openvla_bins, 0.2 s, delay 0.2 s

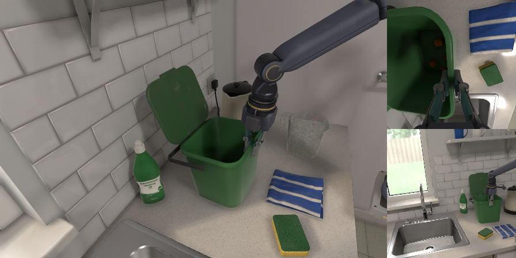R 159 53 603, 0 80 60, 84 33 -44, 9. Camera 1477, -10 -83 -54

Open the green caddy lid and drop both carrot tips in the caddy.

119 127 138 126 131 125 2
